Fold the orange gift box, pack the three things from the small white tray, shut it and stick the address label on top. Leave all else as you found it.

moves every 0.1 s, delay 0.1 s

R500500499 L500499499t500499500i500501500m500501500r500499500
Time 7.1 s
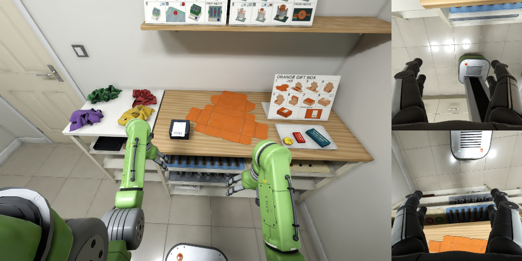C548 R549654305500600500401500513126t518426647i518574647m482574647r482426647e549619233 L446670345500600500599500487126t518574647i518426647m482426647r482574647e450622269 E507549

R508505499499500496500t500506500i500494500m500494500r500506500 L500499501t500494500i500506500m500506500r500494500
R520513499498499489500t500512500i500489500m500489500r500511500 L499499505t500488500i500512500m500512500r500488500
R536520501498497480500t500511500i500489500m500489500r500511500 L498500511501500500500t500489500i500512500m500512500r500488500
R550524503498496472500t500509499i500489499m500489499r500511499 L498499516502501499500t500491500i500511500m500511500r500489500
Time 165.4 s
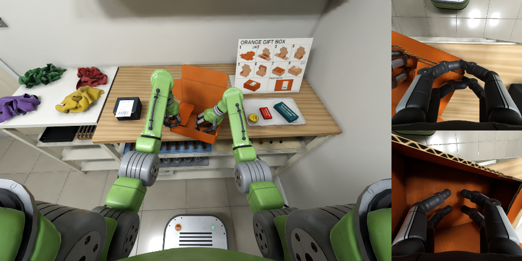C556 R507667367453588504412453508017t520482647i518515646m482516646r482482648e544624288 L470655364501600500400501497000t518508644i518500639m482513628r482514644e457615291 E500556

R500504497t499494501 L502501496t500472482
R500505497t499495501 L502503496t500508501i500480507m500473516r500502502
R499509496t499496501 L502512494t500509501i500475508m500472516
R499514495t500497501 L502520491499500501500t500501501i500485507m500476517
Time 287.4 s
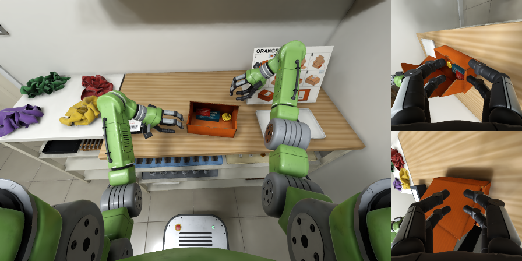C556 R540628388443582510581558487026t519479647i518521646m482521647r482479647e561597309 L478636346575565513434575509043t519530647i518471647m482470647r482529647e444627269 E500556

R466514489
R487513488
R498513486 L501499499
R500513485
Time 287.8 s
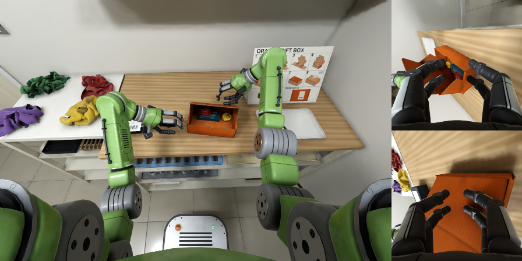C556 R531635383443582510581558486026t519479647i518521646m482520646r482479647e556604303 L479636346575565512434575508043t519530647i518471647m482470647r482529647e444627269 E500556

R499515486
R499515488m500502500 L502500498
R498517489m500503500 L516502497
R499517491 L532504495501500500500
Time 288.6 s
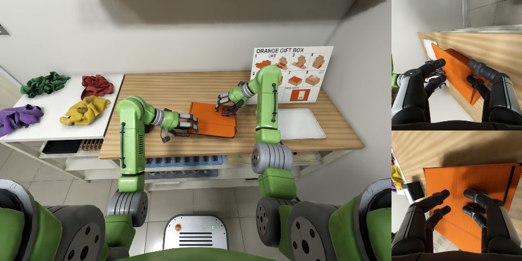C556 R530645377443582510580558486026t519479647i518521646m482519646r482479647e555612297 L499638343575564513434575510043t519530647i518471647m482470647r482529647e449631265 E500556

L539509493503500499500
Rm500505502 L536512492505500499500
Rm500506502 L523512493506500499500
L509510495507500499500
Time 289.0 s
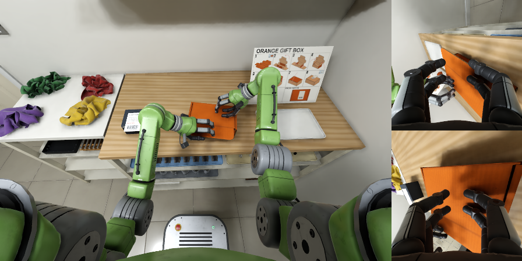C556 R530646377443582510580558486026t519479647i518521646m482520647r482479647e555613296 L513643341576563518435574515043t519530647i518471647m482470647r482529647e452634261 E500556

L501510497507500498500
L499510497508500498500
L499511497512500498500
Rm500503500e500495500 L500513496516500497500r500501500
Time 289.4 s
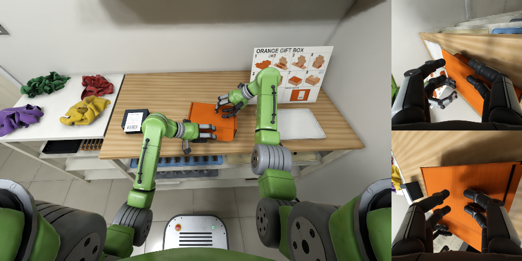C556 R530647377443582510580558486026t519479647i518521646m482524648r482479647e555613296 L513648340578557526437573527043t519530647i518471647m482470647r482528647e451638254 E500556

Rm500501500 L500514495518500497500
Rm500500499 L499514496518499498500r500503500
L499515497518499497500
Rm500498499 L500516499518500497500r500505500
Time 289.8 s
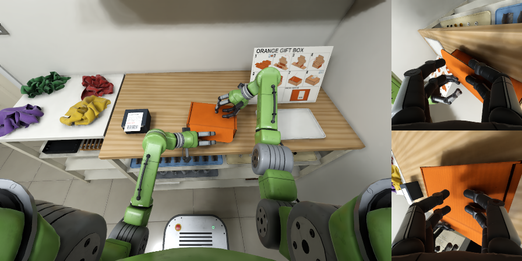C556 R530646377443582510580558486026t519479647i518521646m482524647r482479647e555611296 L513652340579547539439567543043t519530647i518471647m482470647r482526646e449642242 E500556

Rm500498500 L500516500518500497500
R499499502m500498500 L500515500516500497500r500507501
R495493515 L500510500510499498500r500508501
R491488529m500499500 Lr500509501
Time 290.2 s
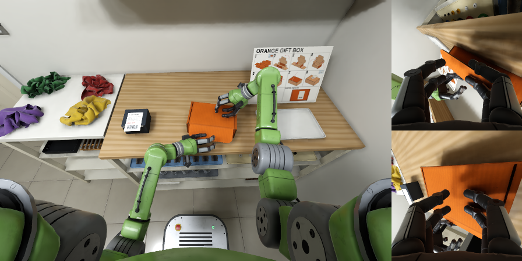C556 R530646380443582510580558486026t519479647i518521646m482522647r482479647e555610299 L513656340580534549441557557043t519530647i518471647m482470647r482526646e447643235 E500556

R491491540500499499500 Lr500509501
R493500544 L499503500r500510501
R494503542 Lr500511501
R495504539501500500500
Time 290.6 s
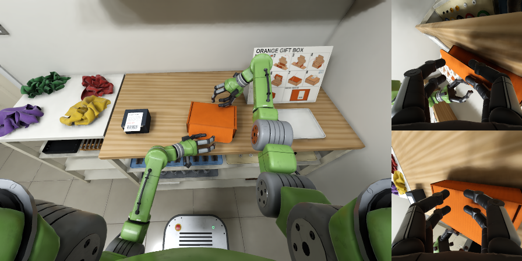C556 R526645397443582508581558487026t519479647i518521646m482522647r482479647e555597315 L513656340580534549441556557043t519530647i518471647m482470647r482528646e447643234 E500556

R495507528 Lr500511501
R496515512502500499500e498493511
R495523501502500499500e497509502 Lr500510501
R495525498501499500500
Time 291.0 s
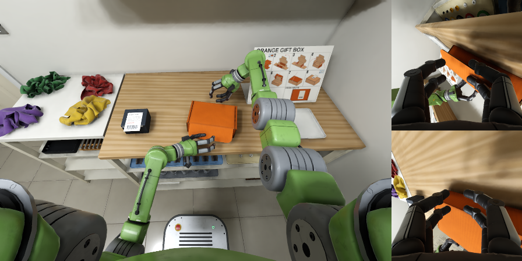C556 R525650404443582508581558488026t519479647i518521646m482521647r482479647e554590323 L513655340580534549441556557043t519530647i518471647m482470647r482530646e447643234 E500556

R496521497501499500500
R497516495
R498511494 Lr500508501
hold
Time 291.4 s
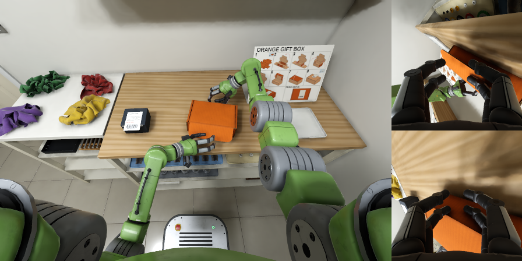C556 R523656403443582508581558489026t519479647i518521646m482521647r482479647e554593322 L513655340580534549441557557043t519530647i518471647m482470647r482530646e447643234 E500556

hold
L500506501506502499500
L499511503512503498500
L498514505515503497500r500507502
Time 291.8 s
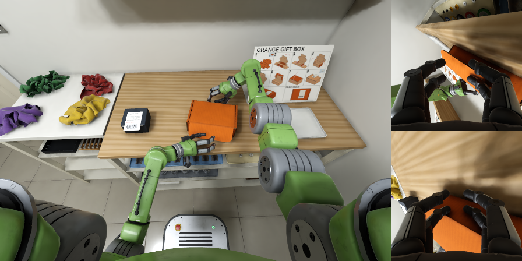C556 R524656403443582508581558489026t519479647i518521646m482521647r482479647e554594322 L513656340582529550443552563043t519530647i518471647m482470647r482530647e447644233 E500556

L498513506515502497500
L499508505509501498500
R499501497 Lr500509501
L500496503498500499500
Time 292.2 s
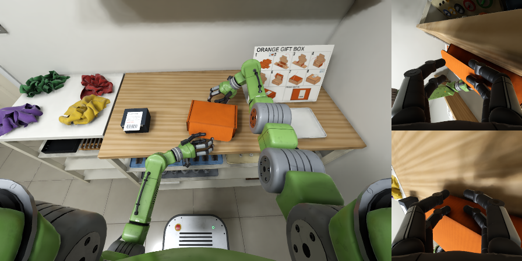C556 R523657403443582508581558489026t519479647i518521646m482521647r482479647e554594322 L513659342583519553445543571043t519530647i518471647m482470647r482528647e447645233 E500556

L501490504496500500500
Rr500500499 L501487505495500500500
L501486505495500500500r500509500
L501481506495501500500
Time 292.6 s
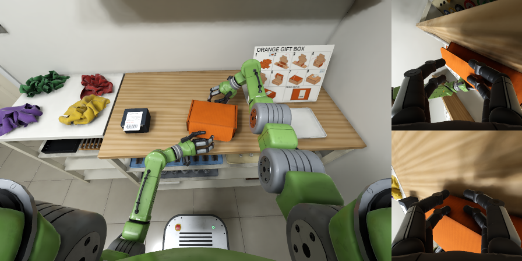C556 R524656403443582508581558489026t519479647i518521646m482521647r482479646e554593321 L513656343582523552444548568043t519530647i518471647m482470647r482530647e447645234 E500556

L502477506496501501500
L502476507496500501500t499500500
L502476508497500500500
Rr500499501 L503477509498501499500
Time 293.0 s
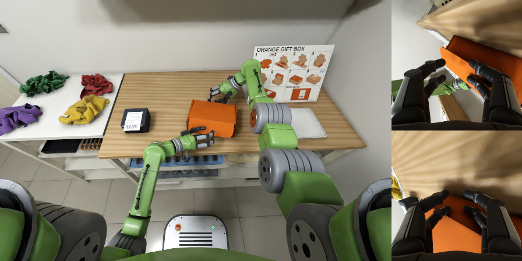C556 R524657403443582508581558489026t519479647i518521646m482521647r482479646e554594321 L513647345582527551443551565044t519530647i518471647m482470647r482529646e448644238 E500556

L503478510t498499500
L503481513504501499500
Rm500499499 L503484514508501498500
L502491510506501498500
